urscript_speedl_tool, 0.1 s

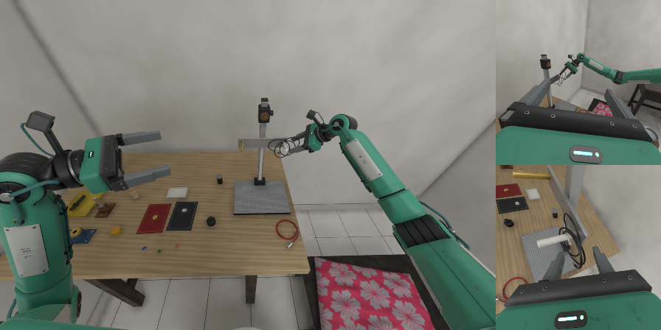R 194 428 627, -61 66 43, 28 -32 90, 57. L -189 224 302, 89 7 46, 45 11 -89, 110. Camera 722, 0 65 76, 100 0 0

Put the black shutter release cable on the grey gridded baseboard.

speedl(in_tool([0.000, 0.000, 0.000, 0.00, 0.00, 0.00]), a=5) # right
rq_move(123) # right
speedl(in_tool([0.000, 0.000, 0.000, 0.00, 0.00, 0.00]), a=5) # left
rq_move(0) # left
